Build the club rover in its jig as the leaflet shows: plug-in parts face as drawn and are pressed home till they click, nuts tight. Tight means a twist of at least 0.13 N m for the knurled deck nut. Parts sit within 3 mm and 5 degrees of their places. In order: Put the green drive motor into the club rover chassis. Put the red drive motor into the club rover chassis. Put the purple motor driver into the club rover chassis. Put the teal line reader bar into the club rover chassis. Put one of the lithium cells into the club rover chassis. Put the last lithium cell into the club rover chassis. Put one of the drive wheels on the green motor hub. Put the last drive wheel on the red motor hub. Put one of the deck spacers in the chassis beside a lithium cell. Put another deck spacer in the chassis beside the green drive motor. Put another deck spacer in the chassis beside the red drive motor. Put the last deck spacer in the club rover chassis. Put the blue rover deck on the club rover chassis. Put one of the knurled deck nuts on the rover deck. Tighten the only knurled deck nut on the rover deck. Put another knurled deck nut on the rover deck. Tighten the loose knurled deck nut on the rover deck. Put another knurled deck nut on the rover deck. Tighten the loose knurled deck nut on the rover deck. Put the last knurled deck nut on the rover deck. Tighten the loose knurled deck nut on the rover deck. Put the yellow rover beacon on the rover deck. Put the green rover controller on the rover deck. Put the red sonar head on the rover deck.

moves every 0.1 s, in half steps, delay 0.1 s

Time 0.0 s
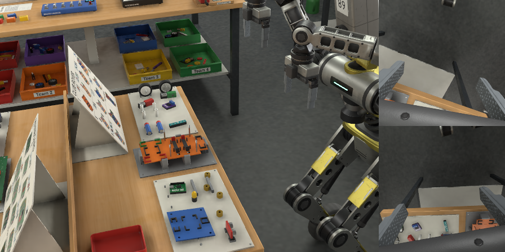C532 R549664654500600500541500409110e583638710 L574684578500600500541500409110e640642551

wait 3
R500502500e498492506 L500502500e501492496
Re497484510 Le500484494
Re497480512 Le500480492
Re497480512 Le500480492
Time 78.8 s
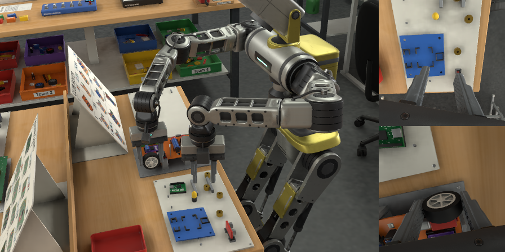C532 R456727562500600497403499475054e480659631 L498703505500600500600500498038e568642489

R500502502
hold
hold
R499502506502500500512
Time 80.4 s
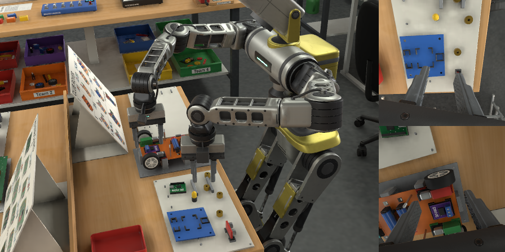C532 R455712570500600500402500481066e477650639 L498702506500600500600500498038e568642489

R484508607500518500500
R484512607500518498500
R484516607500518498500
R484516605502518499463e504496591
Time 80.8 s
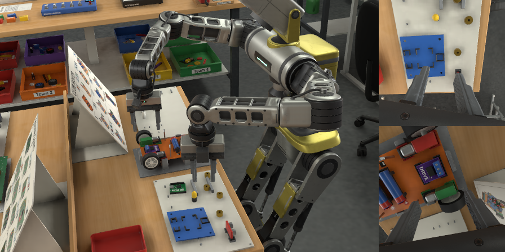C532 R452713593500600499400500494066e473647661 L498702506500600500600500498038e568642489

R484516603502518500500e510494589
R485516601500518500500
R483518601500516500500
R483518599500516498500
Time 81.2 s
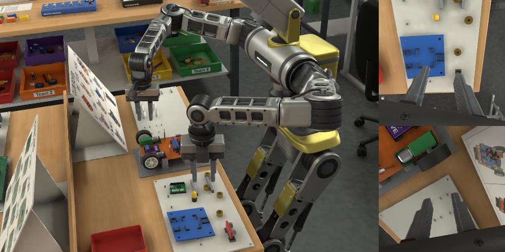C532 R449716612499600500400499506029e475647681 L498702506500600500600500498038e568642489

R484520595502516499500
R487520591502516500500
R486522587500516500500
R487524581500514500500
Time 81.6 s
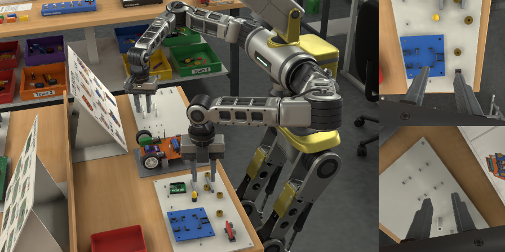C532 R445721636500600500402500519029e480650697 L498702506500600500600500498038e568642489

R490524563500510500500
R493520539500506500500
R496512518
hold
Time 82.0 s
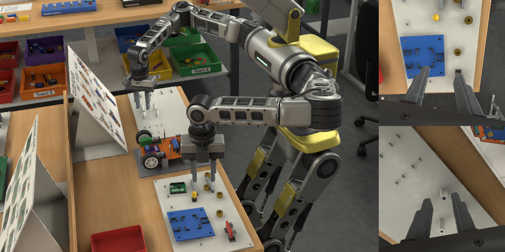C532 R443725649500600499404500527029e485654706 L498702506500600500600500498038e568642489

R500500500
hold
R500502500
R500514498e496496493
R500528498
R499532498
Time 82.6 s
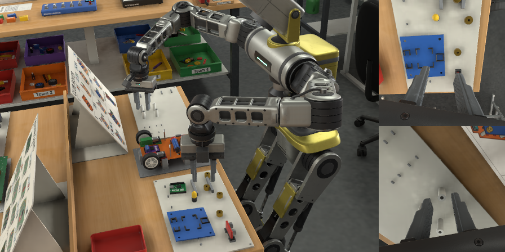C532 R443726650500600500404500527029e485654706 L498702506500600500600500498038e568642489

R500530500
R500518500
hold
hold
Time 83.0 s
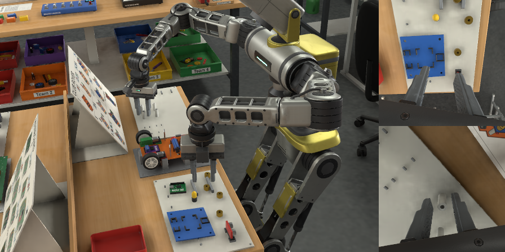C532 R443733650500600500404500527029e484655705 L498702506500600500600500498038e568642489

R500498500500500500471
hold
hold
hold
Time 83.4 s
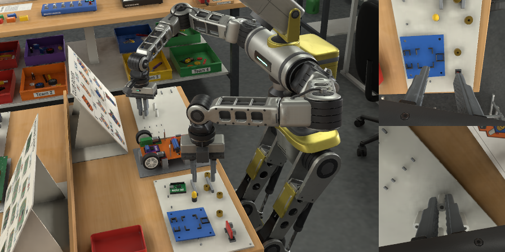C532 R443733649500600500404500527011e484655705 L498702506500600500600500498038e568642489

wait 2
R500486500
R503468497
R519450478500502500500
R541444456500504500500
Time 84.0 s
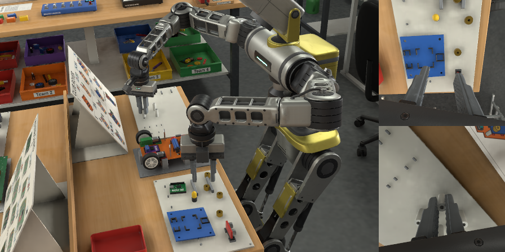C532 R443729649500600500404500527011e484654705 L498702506500600500600500498038e568642489

R558448437502506500500
R566458429502506499500
R571468424500506498500e483474459
R571472422498508500500e483470451
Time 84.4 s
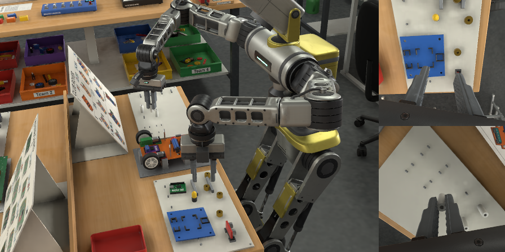C532 R454719637499600501405499531011e483649702 L498702506500600500600500498038e568642489

R572476420498508500500
R571476422500506498500
R571480424500506498500
R568482425498506500500
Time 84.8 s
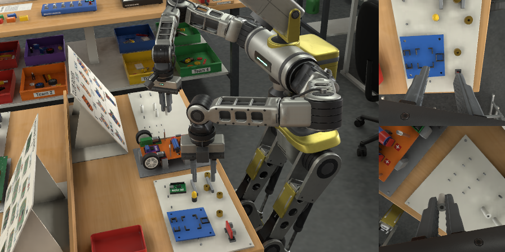C532 R469713621500600500407500536011e479644690 L498702506500600500600500498038e568642489

R566486429498506500500
R560490434500506500500
R547500449500504500500e495486439
R530506466e499490461
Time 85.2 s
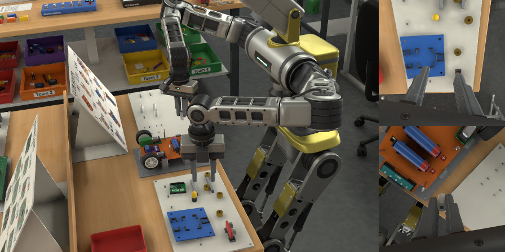C532 R483710605500600500408500540011e476640675 L498702506500600500600500498038e568642489

R514506485
hold
hold
R500504500500502500500
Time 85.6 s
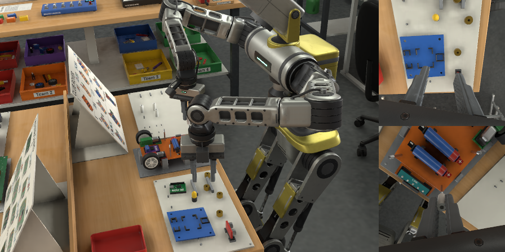C532 R487711601500600500409500541011e476639670 L498702506500600500600500498038e568642489

R500508500
R500510500500502500500
R500510500
R500510500
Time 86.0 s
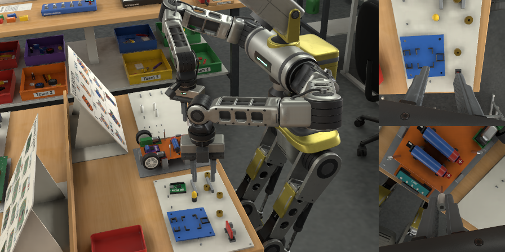C532 R487713601500600500409500542011e476639670 L498702506500600500600500498038e568642489

R500510500
hold
hold
hold
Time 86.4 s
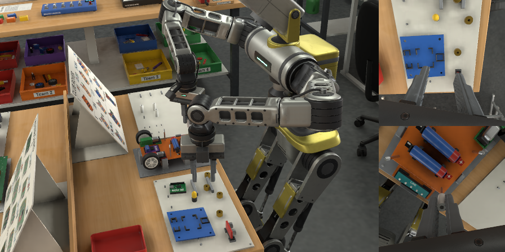C532 R487714601500600500409500542011e475640669 L498702506500600500600500498038e568642489

R500514500
R500526500
R500536500
R500538500
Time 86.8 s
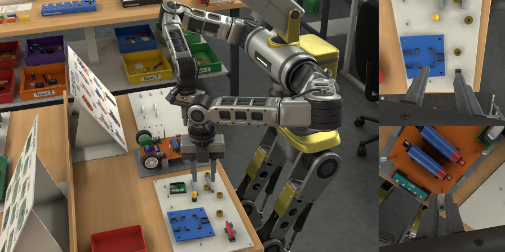C532 R487717601500600500409500542011e475642669 L498702506500600500600500498038e568642489

R500532500
R500520500
R500512500
R500508500
